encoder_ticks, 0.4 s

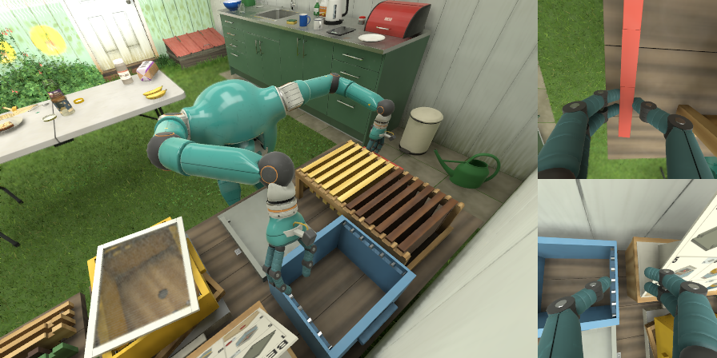R joints 136 37 -90 56 -95 77 -58, 739 -66 1020, 53 -9 -84, 23 -94 25, 46, tips 0 -32 145, 12 31 146, -12 31 146. L joints -29 64 50 106 -97 85 -87, 226 610 745, 3 -5 -100, 24 -97 6, 11, tips 0 13 144, 12 -15 146, -12 -15 146. Torso joints 364. Base. Camera 933 -159 1528, -68 21 -70, 37 93 -8
3601,2470,1026,2680,963,2925,1386,46,0,-32,145,12,31,146,-12,31,146,1718,2781,2616,3252,945,3019,1058,11,0,13,144,12,-15,146,-12,-15,146,364,0,0,2048

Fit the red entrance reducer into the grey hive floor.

3601,2470,1026,2681,963,2925,1386,46,0,-32,146,12,30,147,-12,30,147,1835,2939,2600,3053,1082,3087,1022,0,0,-15,127,12,9,134,-12,8,135,364,0,0,2048
